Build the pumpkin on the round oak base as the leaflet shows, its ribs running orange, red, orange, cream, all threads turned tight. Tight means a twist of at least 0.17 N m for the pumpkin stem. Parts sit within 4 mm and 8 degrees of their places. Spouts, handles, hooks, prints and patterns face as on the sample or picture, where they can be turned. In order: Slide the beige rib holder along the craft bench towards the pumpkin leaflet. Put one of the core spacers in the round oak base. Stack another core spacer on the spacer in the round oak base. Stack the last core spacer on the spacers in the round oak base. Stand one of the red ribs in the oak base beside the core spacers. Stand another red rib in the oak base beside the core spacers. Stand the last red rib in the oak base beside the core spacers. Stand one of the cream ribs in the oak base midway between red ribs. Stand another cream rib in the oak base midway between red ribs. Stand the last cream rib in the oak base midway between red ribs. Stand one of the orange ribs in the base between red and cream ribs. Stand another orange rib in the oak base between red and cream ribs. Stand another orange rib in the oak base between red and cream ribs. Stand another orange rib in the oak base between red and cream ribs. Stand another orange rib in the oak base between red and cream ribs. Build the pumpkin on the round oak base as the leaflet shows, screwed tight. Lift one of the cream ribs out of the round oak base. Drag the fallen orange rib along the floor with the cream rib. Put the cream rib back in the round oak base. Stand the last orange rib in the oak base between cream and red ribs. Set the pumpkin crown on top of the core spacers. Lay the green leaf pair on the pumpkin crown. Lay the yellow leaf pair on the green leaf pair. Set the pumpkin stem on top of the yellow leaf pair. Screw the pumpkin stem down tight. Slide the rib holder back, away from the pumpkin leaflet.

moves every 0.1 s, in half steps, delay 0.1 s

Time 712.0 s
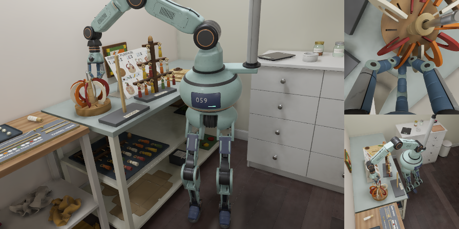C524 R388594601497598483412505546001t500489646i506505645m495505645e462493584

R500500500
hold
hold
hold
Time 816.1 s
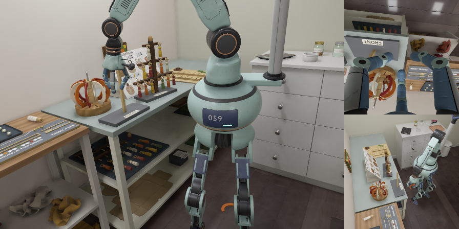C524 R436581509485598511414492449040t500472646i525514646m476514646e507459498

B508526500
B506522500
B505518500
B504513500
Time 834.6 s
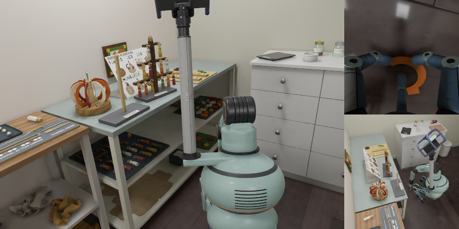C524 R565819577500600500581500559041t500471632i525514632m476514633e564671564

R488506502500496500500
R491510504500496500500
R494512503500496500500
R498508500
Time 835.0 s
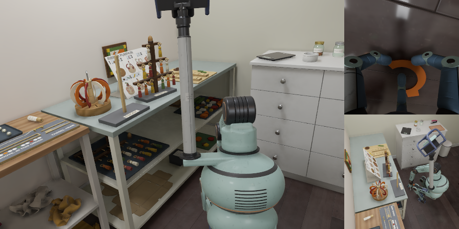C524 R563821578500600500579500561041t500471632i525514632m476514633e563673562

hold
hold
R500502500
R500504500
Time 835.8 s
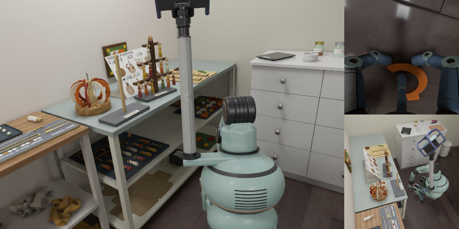C524 R563823578500600500579500561041t500471632i525514632m476514633e563675560

R500506500
R500506498
R500506500
R500506500
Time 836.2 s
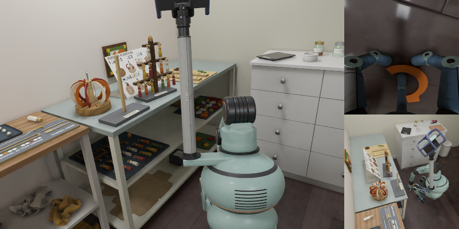C524 R563824578500600500579500561041t500471632i525514632m476514633e563677559

R500500500m499500500
hold
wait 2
Ri501500500
hold
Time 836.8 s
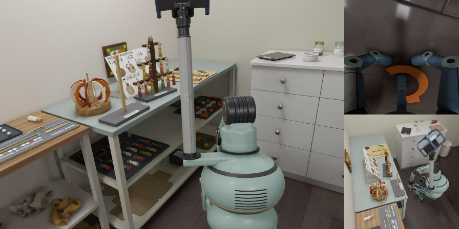C524 R563824578500600500579500561042t500470632i525514632m475514632e563677559

Rt500504500i497498500m503498500
Rt500506500i496498500m504498500
Ri496498500m504498500
Rt500504500i496498500m504498500
Ri496498500m504498500
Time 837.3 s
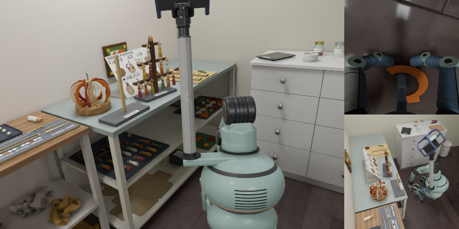C524 R563824578500600500579500561032t500476632i521512632m479512633e563677559

Rt500502500i496498500m504498500
Rt500503500i496497500m504497500
Rt500503500i496497500m504497500
Rt500504500i501500500m500500499
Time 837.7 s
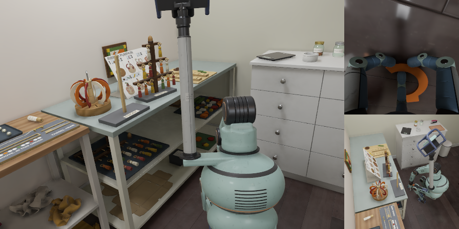C524 R563824578500600500579500561025t500479633i518510633m482510633e563677559

Rt500500499i498500498m503499498
Rt500502498i495498497m506497497
R500502500t500503497i492496495m508495495
Ri492497496
R500502500
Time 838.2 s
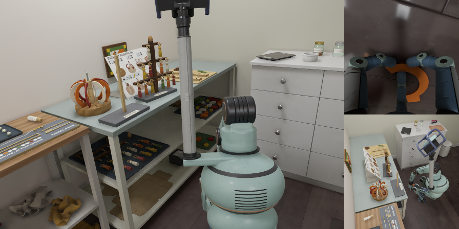C524 R563824578500600500579500561023t500480632i517508632m483510632e563677559

hold
R500502500i492500497m508496496
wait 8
R500498500i492501497m508495496
R500492500
R500488502
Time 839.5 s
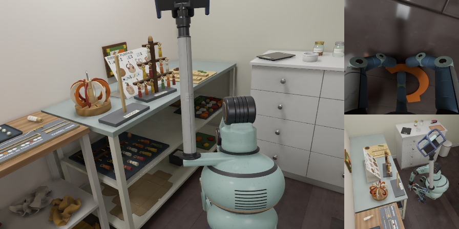C524 R563824578500600500579500561023t500480632i517508632m482510633e563676559

R501484504i492501496
R500484508m509495494
R499482516
R500482520i493501497m509495494
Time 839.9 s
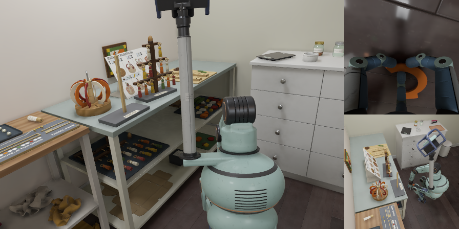C524 R563820579500600500579500561023t500480631i516508632m481510633e563672563

R501482524
R503484524
R502486522t500502499
R501492514
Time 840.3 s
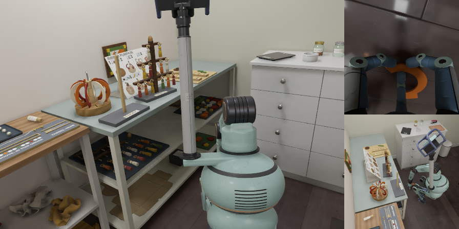C524 R563817584500600500579500561023t500480631i516508632m481510633e563669566

hold
hold
Rm510495493
R500498500i493502497
R499494506
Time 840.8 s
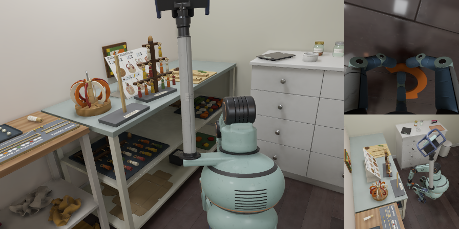C524 R563816585500600500579500561023t500480631i516508632m481510633e563669566

R501488516
R503478524
R504468534
R506460542500502500500
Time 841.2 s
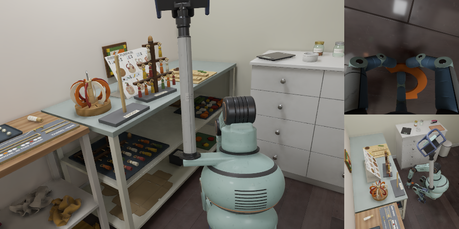C524 R563812589500600500579500561023t500480631i516509632m481510633e563667568

R509452549t500502500
R514444550500502500500
R518440552500504498500
R520438551
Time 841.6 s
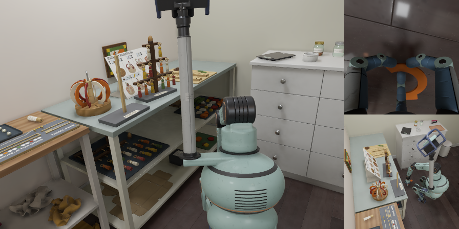C524 R566800601500600500580499560023t500481632i516509632m481510633e565654575

R521438547500504498500
R523434546i494501498
R524434542498504500500
R526432540498504500500
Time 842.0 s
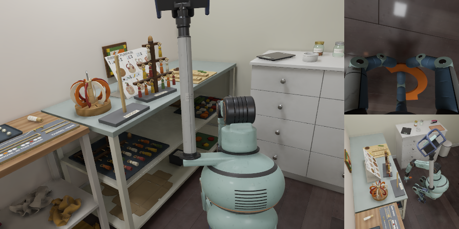C524 R571785611501600500582499557023t500481632i516509632m481510633e568642581

R528434537500504498500t500501499m510494492
R529432535500506498500
R528430531
R530428529498506500500
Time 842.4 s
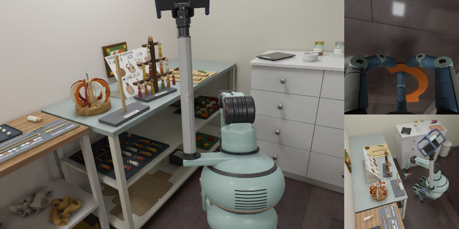C524 R577772617502600500584499555023t500480632i516508632m482510633e570632583

R529430525
R531428523500504498500
R530428521500506498500
R530426519498506500500
